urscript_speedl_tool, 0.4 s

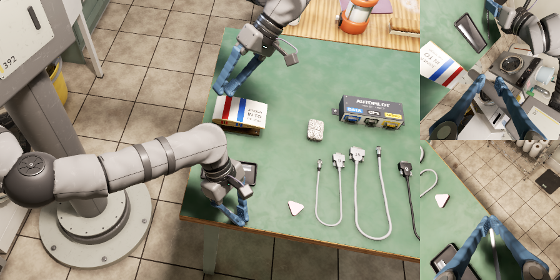R 94 866 355, 35 88 -32, -68 0 -74, 0. L 50 673 612, -52 78 -34, -66 -62 -42, 24. Camera 882, 2 83 56, 100 -2 0

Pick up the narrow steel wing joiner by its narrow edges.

speedl(in_tool([-0.025, 0.000, -0.009, 0.00, 0.00, 0.00]), a=5) # right
rq_move(255) # right
speedl(in_tool([0.008, -0.006, 0.001, -0.03, 0.08, -0.09]), a=5) # left
rq_move(205) # left
